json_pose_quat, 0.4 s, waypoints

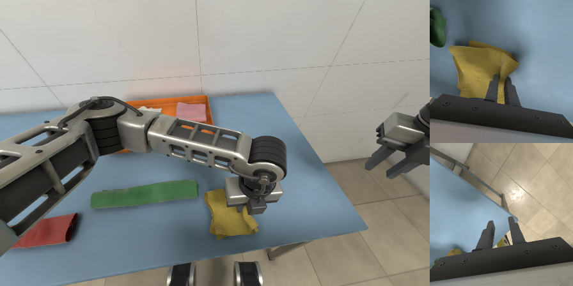R 318 -370 130, 0 0 -100, -52 -85 0, 30. L 275 -74 14, 0 4 -100, 12 -99 -4, 13. Base. Head 0 49. Camera 118 0 442, 66 0 -75, 0 -100 0
{"right": {"position": [0.318, -0.370, 0.130], "rotation": [0.002, 0.963, -0.271, 0.000], "gripper": 0.030}, "left": {"position": [0.275, -0.074, 0.014], "rotation": [0.021, -0.998, -0.058, 0.000], "gripper": 0.013}, "base": [0.000, 0.000, 0.000], "head": [0.000, 0.849]}

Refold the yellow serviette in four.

{"left": {"position": [0.275, -0.070, 0.014], "rotation": [0.022, -0.998, -0.058, 0.001], "gripper": 0.008}, "head": [-0.001, 0.850]}
